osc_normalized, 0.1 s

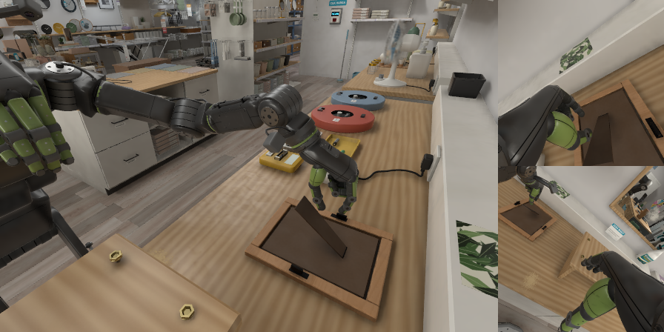R 359 41 289, 0 0 -100, 100 0 0, 96, tips 15 -12 123, 21 106 124, 4 106 125, -13 107 122, -28 104 102. L 702 347 111, 9 0 -100, -98 -18 -9, 13, tips 15 -27 125, 15 -66 126, 6 -43 74, -10 -40 66, -22 -39 60. Camera 774 -61 440, -47 71 -52, 84 54 -2

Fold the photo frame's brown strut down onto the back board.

[0.000, 0.000, 0.000, 0.000, 0.000, 0.000, -1.00, 0.000, 0.000, 0.000, 0.000, 0.000, 0.000, 0.000, 0.000, 0.000, 0.000, 0.000, 0.000, 0.000, 0.000, 0.000, -0.024, -0.009, -0.044, 0.000, 0.000, 0.000, 0.74, 0.000, 0.000, 0.000, 0.000, 0.000, 0.000, 0.000, 0.000, 0.000, 0.000, 0.000, 0.000, 0.000, 0.000, 0.000]
